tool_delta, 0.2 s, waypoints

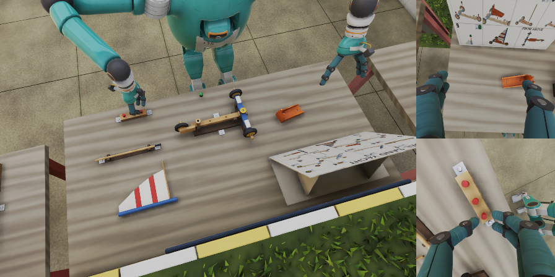R -286 860 506, 1 100 1, 16 -1 99, 22, tips 0 -20 145, 12 19 147, -12 18 146. L 476 709 540, 11 91 -41, -97 0 -26, 126, tips 0 75 145, 12 -74 147, -12 -74 147. Base. Camera 1715, 0 92 39, 100 0 0

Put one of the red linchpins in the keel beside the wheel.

R507498509500500500500t500500500i500500500m500500500 L500500500 B500500500
